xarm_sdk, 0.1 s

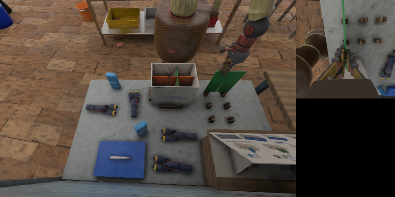R 349 329 204, 0 0 -100, 96 29 0, 3. Base. Camera 951 101 821, -44 -18 -88, -32 95 -4
arm.set_servo_cartesian([348.8, 329.2, 203.5, 179.8, 0.2, 106.7])
arm.set_gripper_position(19)
base.move(0.0, 0.0, 0.0)

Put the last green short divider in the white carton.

arm.set_servo_cartesian([349.6, 326.5, 239.8, 179.8, 0.2, 104.9])
arm.set_gripper_position(0)
